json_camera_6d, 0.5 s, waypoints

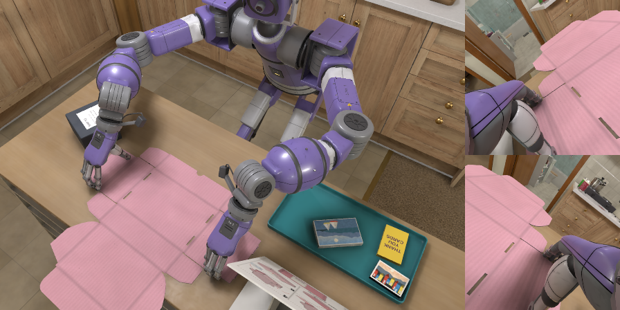R -336 45 1040, 4 57 82, -59 68 -44, 96, tips 15 -12 123, 21 106 124, 4 107 125, -13 107 122. L -20 227 896, 5 57 82, 60 -68 43, 96, tips 15 12 123, 21 -106 124, 4 -107 125, -13 -107 122. Base. Camera 864, 0 -62 -79
{"right": {"position": [-0.336, 0.045, 1.040], "rotation": [0.805, 0.471, -0.361, -0.592, 0.677, -0.438], "gripper": 0.096, "thumb": [0.015, -0.012, 0.123], "index": [0.021, 0.106, 0.124], "middle": [0.004, 0.107, 0.125], "ring": [-0.013, 0.107, 0.122]}, "left": {"position": [-0.020, 0.227, 0.896], "rotation": [-0.802, -0.469, 0.370, 0.595, -0.677, 0.432], "gripper": 0.096, "thumb": [0.015, 0.012, 0.123], "index": [0.021, -0.106, 0.124], "middle": [0.004, -0.107, 0.125], "ring": [-0.013, -0.107, 0.122]}, "base": [0.000, 0.000, 0.000]}

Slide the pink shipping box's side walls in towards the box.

{"right": {"position": [-0.285, -0.003, 1.080], "rotation": [0.705, 0.563, -0.431, -0.707, 0.604, -0.368], "gripper": 0.096, "thumb": [0.015, -0.012, 0.123], "index": [0.021, 0.106, 0.124], "middle": [0.004, 0.105, 0.126], "ring": [-0.013, 0.107, 0.122]}, "left": {"position": [-0.008, 0.213, 0.906], "rotation": [-0.705, -0.557, 0.438, 0.707, -0.604, 0.368], "gripper": 0.096, "thumb": [0.015, 0.012, 0.123], "index": [0.021, -0.106, 0.124], "middle": [0.004, -0.106, 0.125], "ring": [-0.013, -0.107, 0.122]}, "base": [0.000, 0.000, 0.000]}
